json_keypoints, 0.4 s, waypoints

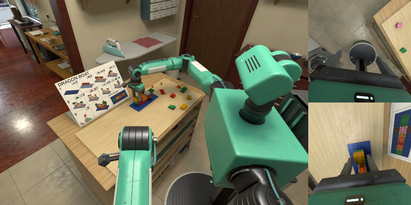R 539 -447 91, -1 -1 -100, 83 -55 0, 44. L 412 176 253, 0 0 -100, 10 -99 0, 110. Base. Camera 354 414 792, 6 -76 -65, -99 -10 3
{"right": {"points": [540.4, -446.6, 210.6, 512.5, -429.4, 90.7, 566.1, -465.1, 90.5]}, "left": {"points": [412.2, 176.0, 373.0, 418.5, 111.5, 252.9, 405.4, 240.8, 253.1]}, "base": [0.0, 0.0, 0.000]}

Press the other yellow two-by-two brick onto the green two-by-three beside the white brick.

{"right": {"points": [528.2, -450.4, 245.0, 498.8, -431.9, 125.0, 557.2, -469.4, 125.0]}, "left": {"points": [412.5, 176.0, 372.6, 418.7, 111.3, 252.6, 405.6, 240.7, 252.6]}, "base": [0.0, 0.1, 0.000]}
